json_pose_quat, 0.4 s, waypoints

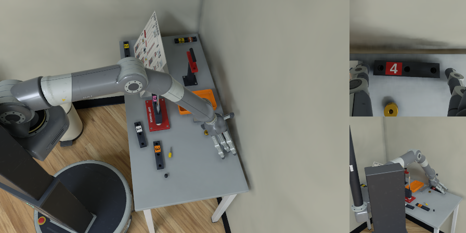R 531 -658 775, 25 -43 -87, -86 -51 0, 152, tips 0 -92 176, 30 125 157, 0 91 178, -30 124 157. Base. Camera -211 -670 1981, 51 20 -84, 40 -92 3
{"arm": {"position": [0.531, -0.658, 0.775], "rotation": [0.129, 0.841, -0.476, 0.223], "gripper": 0.152, "thumb": [0.000, -0.092, 0.176], "index": [0.030, 0.125, 0.157], "middle": [0.000, 0.091, 0.178], "ring": [-0.030, 0.124, 0.157]}, "base": [0.000, 0.000, 0.000]}

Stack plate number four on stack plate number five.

{"arm": {"position": [0.531, -0.658, 0.758], "rotation": [0.129, 0.840, -0.477, 0.224], "thumb": [0.000, -0.093, 0.176], "middle": [0.000, 0.090, 0.179]}}
